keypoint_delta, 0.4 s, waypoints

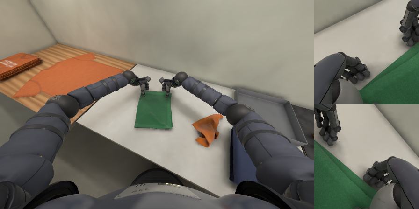R 59 548 546, -17 98 -7, -22 3 97, 53, tips 15 12 125, 21 81 126, 4 80 126, -13 81 122, -28 83 110. L -83 547 556, 17 98 -7, -22 -3 -97, 52, tips 15 -13 125, 21 -80 126, 4 -80 126, -13 -81 122, -28 -83 109. Base. Head 0 52. Camera 567, 0 78 62, 100 0 0

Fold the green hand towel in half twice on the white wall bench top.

R500501495497500521507500475t501522496i499487499m500492499r500491500l500492500 L499502495503499514496499482t500491499i500507500m500505499r500507500l500507500 B500500500
